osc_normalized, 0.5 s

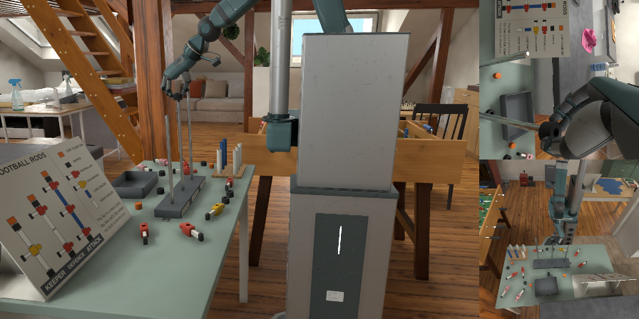R 136 518 379, 49 17 -86, -53 84 -14, 20, tips 15 27 124, 21 63 125, 4 62 125. Base. Camera -1024 140 504, 95 14 -28, 14 -99 0

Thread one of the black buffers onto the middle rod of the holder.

[-0.005, 0.002, -0.061, 0.000, 0.000, 0.000, 0.89, 0.000, 0.000, 0.000, 0.000, 0.000, 0.000, 0.000, 0.000, 0.000, 0.000, 0.000, 0.000]
